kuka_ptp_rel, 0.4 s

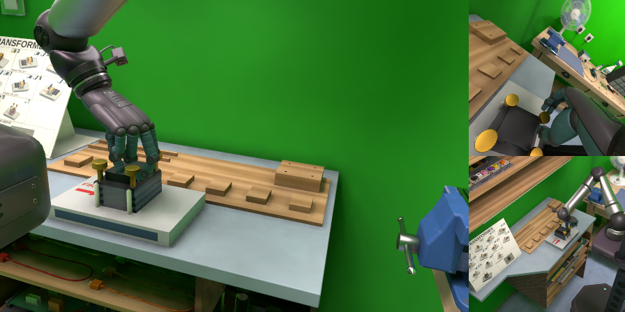R joints 32 65 63 118 97 -92 -8, 407 1 109, 0 0 -100, -7 -100 0, 31, tips 15 24 124, 24 69 126, 6 70 125, -10 41 62, -21 39 57. Torso joints 827. Base. Camera -102 -341 361, 89 29 -34, 33 -94 6

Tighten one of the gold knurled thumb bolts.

PTP_REL {A1 10.66, A2 -6.36, A3 -2.26, A4 15.54, A5 -30.15, A6 19.03, A7 -28.96}
GRIP(29.9)
SET_ring({ring_x 0.0, ring_y -0.1, ring_z 1.0})
SET_little({little_x -0.6, little_y 0.4, little_z 1.1})
